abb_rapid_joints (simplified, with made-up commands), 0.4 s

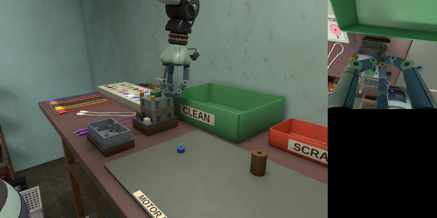R joints -12 37 81 7 61 123, 531 143 121, -12 11 -99, -43 -90 -5, 8, tips 0 -12 146, 10 5 146, -11 7 147. Torso joints 288. Base. Camera 93 -427 300, 55 77 -31, 80 -59 -5
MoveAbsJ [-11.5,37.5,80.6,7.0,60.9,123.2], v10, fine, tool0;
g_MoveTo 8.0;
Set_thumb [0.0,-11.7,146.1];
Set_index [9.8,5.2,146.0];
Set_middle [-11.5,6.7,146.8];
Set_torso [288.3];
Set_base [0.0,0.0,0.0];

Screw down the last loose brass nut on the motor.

MoveAbsJ [-11.4,37.4,80.5,7.4,61.2,166.5], v10, fine, tool0;
g_MoveTo 0.0;
Set_thumb [0.0,-4.3,142.4];
Set_index [-1.9,2.6,140.2];
Set_middle [-1.3,-2.6,139.8];
Set_base [-0.1,0.0,0.0];
